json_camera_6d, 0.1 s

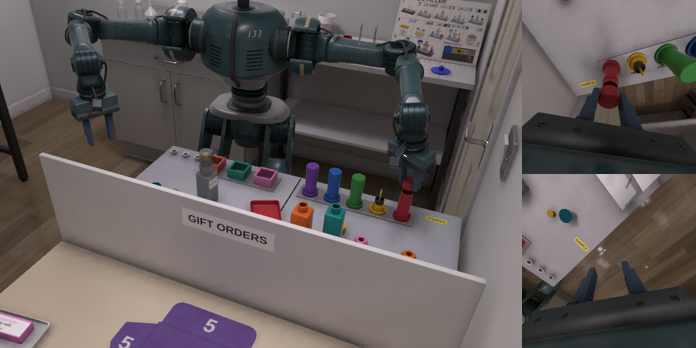R -430 -98 1248, -3 83 56, -79 32 -52, 45. L 383 20 1196, 17 73 66, -60 -46 66, 34. Base. Camera 795, 3 -83 -56
{"right": {"position": [-0.430, -0.098, 1.248], "rotation": [0.614, 0.454, -0.645, -0.789, 0.324, -0.523], "gripper": 0.045}, "left": {"position": [0.383, 0.020, 1.196], "rotation": [-0.780, 0.512, -0.360, -0.602, -0.455, 0.656], "gripper": 0.034}, "base": [0.000, 0.000, 0.000]}

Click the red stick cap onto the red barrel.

{"right": {"position": [-0.430, -0.098, 1.249], "rotation": [0.614, 0.454, -0.645, -0.789, 0.324, -0.523], "gripper": 0.045}, "left": {"position": [0.382, 0.022, 1.197], "rotation": [-0.780, 0.512, -0.360, -0.602, -0.456, 0.656], "gripper": 0.024}, "base": [0.000, 0.000, 0.000]}
